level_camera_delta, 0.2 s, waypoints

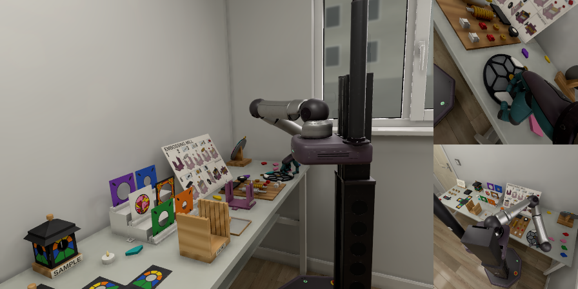R 391 479 1517, 2 100 -1, -100 2 2, 14, tips 16 26 107, 17 65 108, 6 44 67, -10 42 59, -21 41 54. Base. Camera 485, -1 18 98, 100 6 0

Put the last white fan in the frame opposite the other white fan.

R500501500501500500508t499494500i499506500m500500500r500500500l500500499 B500499500
